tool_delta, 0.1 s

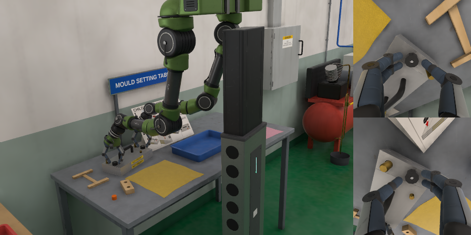R -247 757 1902, 0 100 0, 100 0 2, 39, tips 0 -29 145, 12 27 147, -12 27 147. L -380 758 1686, 0 100 0, -100 0 -2, 39, tips 0 28 145, 12 -27 147, -12 -27 146. Base. Camera 833, -2 30 95, 100 5 0

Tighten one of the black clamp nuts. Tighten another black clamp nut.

R500500490500500460499t500500500i500501500m500500500 L501501490500500466501t500500500i500500500m500499500 B500500500
